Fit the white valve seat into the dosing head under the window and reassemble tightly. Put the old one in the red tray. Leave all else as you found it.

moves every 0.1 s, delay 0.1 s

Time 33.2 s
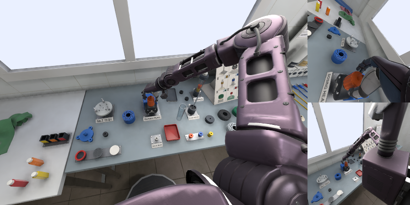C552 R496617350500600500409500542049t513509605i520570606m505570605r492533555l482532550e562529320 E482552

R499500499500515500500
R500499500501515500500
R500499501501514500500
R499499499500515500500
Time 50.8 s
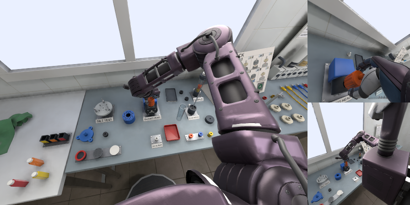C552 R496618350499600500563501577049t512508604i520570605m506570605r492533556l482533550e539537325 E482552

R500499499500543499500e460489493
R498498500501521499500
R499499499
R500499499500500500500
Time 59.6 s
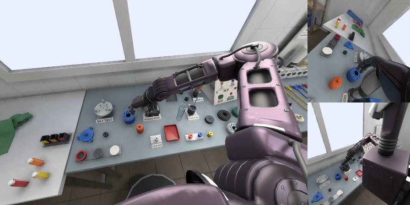C552 R485613329500600500402500522051t513508605i520571605m505571605r492534556l482533550e568541320 E482552

R519492538e514496493
R521497541
R520501539
R515507530
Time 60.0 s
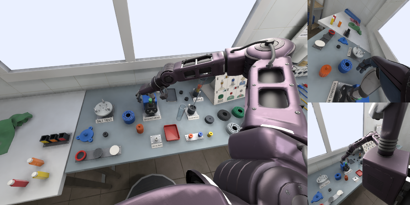C552 R492610343500600499402500522051t513508605i520571605m505571605r492533556l482533550e571540318 E482552

R509510519
R504507508
hold
hold
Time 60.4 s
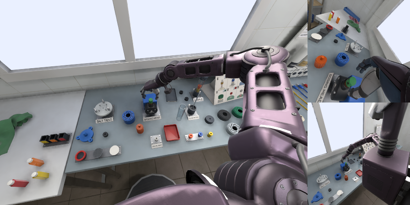C552 R496614350500600499402500522051t513508605i520571605m505571605r492533556l482533550e572544317 E482552

R499506498t500501500i500497500m500498500
R499513498t500504500i500495500m500495500
R499516498i500495500
R499514498t500504500i500495500m500495500
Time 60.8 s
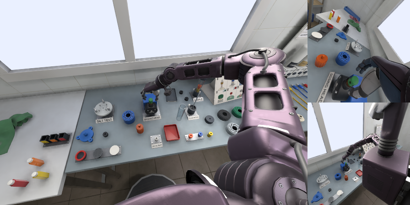C552 R496617350500600499402500522045t513510605i520567605m505568605r492533556l482533550e572546318 E482552

R499508499t500504500i500496500m500495500
R499503499501500500500t500504500
Rt500501500i500499500m501500500
Rt500506499i499497499m500497499r500500499
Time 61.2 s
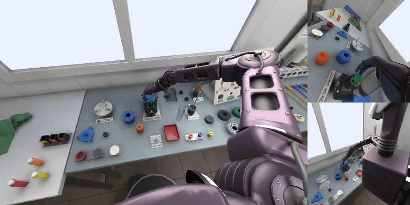C552 R496620350500600500402500522036t513514605i520563605m505563605r492533556l482533550e571548318 E482552

Rt500501500i500499500m500499500r500501500
Rt500505499i500498500m500497500r500500499
Rt500504500i500496500m500496500r500500501
Rm500495500
Rt500503500i500496500m500495500
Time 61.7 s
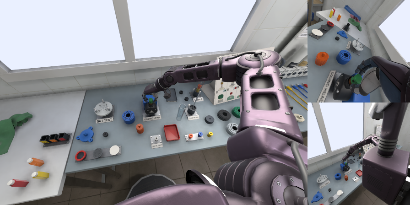C552 R496620350500600500402500522027t513519604i520559605m505559605r492534556l482533550e571548318 E482552

Rt500504500i500496500m500496500
Rm500495500
Rt500504500i500496500m500495500r500500499
Rt500499500i500496500m500501500
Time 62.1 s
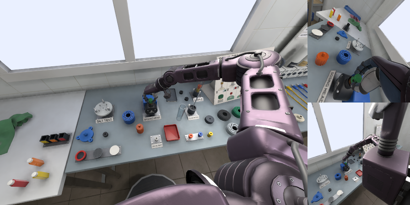C552 R496620350500600500402500522019t513522605i520554605m505554606r492534556l482533550e571548318 E482552

Rm500501500
hold
Rt500507499i500499500m500496499
Rt501510498m500495498r500500498l500500498
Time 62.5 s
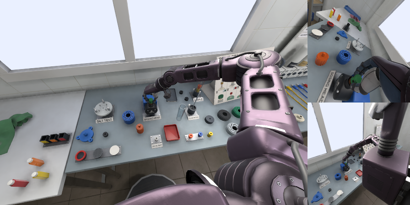C552 R496620350500600500402500522019t513522604i520552605m505554605r492534555l482533550e571548318 E482552

R500494498t500507499m500496499
R500485498t500507499i499497499r500500497l501500498
R501480493t500507498m500496498l501501498e506485496
R503482485t500508498m500495498r500500498e509484494
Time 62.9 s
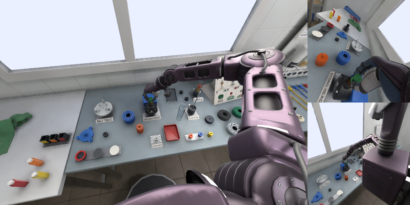C552 R496616350500600500402500522017t513523605i520552605m505554606r492534553l482533548e572546318 E482552

R506489474r500500498l500500498e514488491
R509497463t501509498i500496499r500500498l500500498e522499487
R511505458t501510497m500495498r500500498e523507486
R511511460t501512497i499495498m500494498r500500498l500501498e520513487
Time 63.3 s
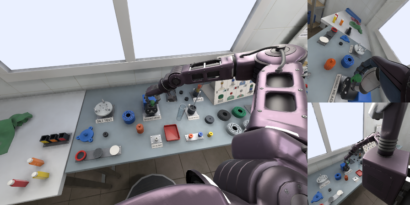C552 R499613338500600501402500522017t513523604i520552605m505553605r492534550l482534545e578542314 E482552

R509520466r500501498e516514490
R506528474
R504538481l500501499
R502545489
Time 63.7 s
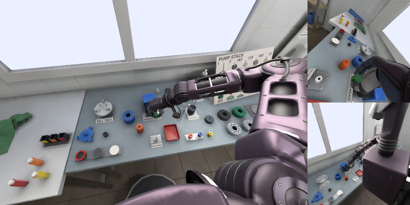C552 R503622326500600501402499522016t513524604i520552605m506553605r492534548l482534543e584548311 E482552

R501549495r499501499
R500549497
R499542498
R499531499
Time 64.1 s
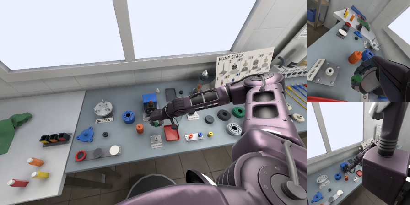C552 R503644324500600500402500522016t513524604i520552605m506553605r491535547l482535543e580563311 E482552

R500518500
hold
hold
R499500499
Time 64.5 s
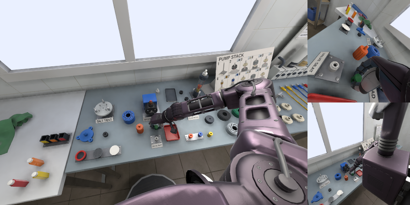C552 R504649324500600500402500522016t513524604i520552605m506553605r491535547l482535543e579566311 E482552

hold
Rt500508498i500496499m499495498r500501500
Rt500503500i500499500m500498500
Rt500499500i500501500m500501500r500499500
Rt500497500i500503500m501503500r500499500
Rt500495500i500505500m500505500
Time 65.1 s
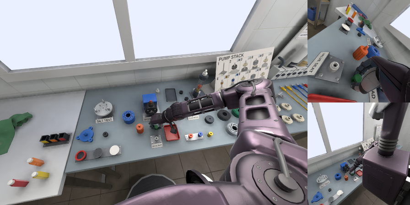C552 R503649324500600500402500522018t513523605i520552605m506554606r491535547l482535543e579566311 E482552

Rt500493500i500509500m500509500r500500503l500498502
Rt500496500m500507500r500499503l500499502
Rm500503500r500499506l500499505
Rl500500503
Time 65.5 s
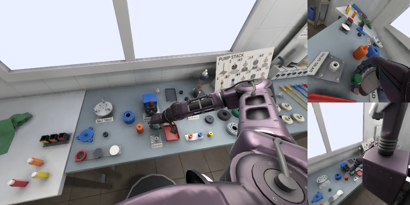C552 R503649324500600500402500522032t513516605i520561605m506562605r491534550l482534544e579566311 E482552

hold
Rr500500502l500500501
Rl500500501
R499497499
R499486499r500500501l501500501
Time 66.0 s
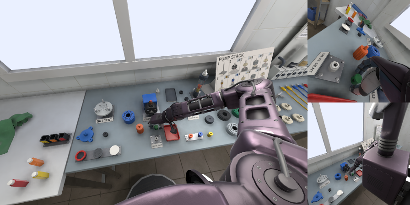C552 R503649324500600500402500522034t513516605i520562605m506562606r491534555l481534548e580566311 E482552

R500472500
R500459500
R499452499e510466498
R498451501l500499501
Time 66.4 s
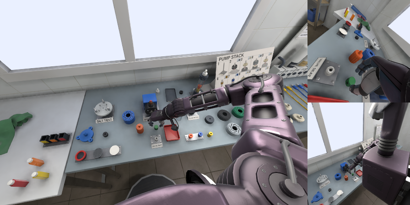C552 R504636324500600501402499522033t513516605i520562605m506562606r491534556l482534549e583556311 E482552

R497453506
R495461512
R493468518
R491478525
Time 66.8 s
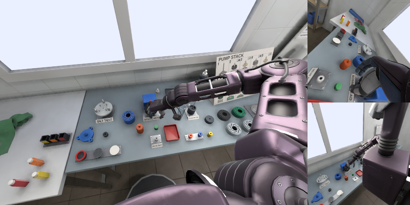C552 R503620327500600501402500522033t513516605i520562605m506562606r491533556l482533550e584547310 E482552

R489486532
R487494538
R486499541
R489506533
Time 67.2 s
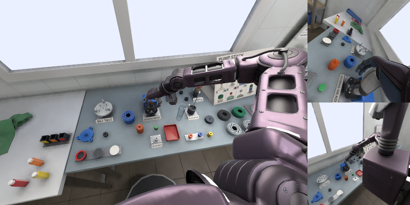C552 R499614340500600500402500521033t513516605i520562605m506562606r491533556l482533550e578543314 E482552

R493510522
R496508510
hold
hold
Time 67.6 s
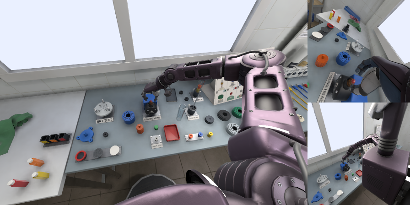C552 R496617350500600500402500521033t513516605i520562605m506562606r491533556l482533550e572547318 E482552

hold
R500507499t500505500i500496500m500494500e498501501
R501514499500500499500
R500512499t500505500i500496500m500495500
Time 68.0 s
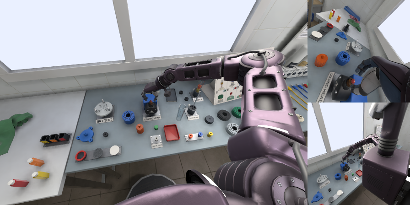C552 R496618350500600500402500522031t513517605i520561605m506561606r491533556l482533550e572547318 E482552

Rt500501500m500499500
Rt500505499i500498500m499497499r500500499
Rt500502500i500497500m500499500r500501500
Rt500504499i500499500m500497499r500500499
